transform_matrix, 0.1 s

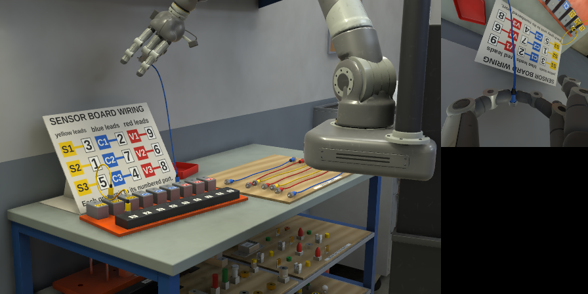R 751 -162 408, 57 9 -81, -15 99 0, 6, tips 0 -18 158, 30 95 176, 0 12 160, -30 95 176. Base. Camera -159 1385 506, 38 -90 -20, -92 -39 1
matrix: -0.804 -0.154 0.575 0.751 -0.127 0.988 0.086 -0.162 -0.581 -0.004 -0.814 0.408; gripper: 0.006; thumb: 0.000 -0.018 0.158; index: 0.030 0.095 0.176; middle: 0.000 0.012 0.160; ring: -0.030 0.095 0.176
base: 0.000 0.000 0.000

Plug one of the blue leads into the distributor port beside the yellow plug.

matrix: -0.707 -0.331 0.624 0.742 -0.246 0.944 0.222 -0.149 -0.663 0.004 -0.749 0.386; gripper: 0.000; thumb: 0.000 -0.008 0.152; middle: 0.000 -0.003 0.152
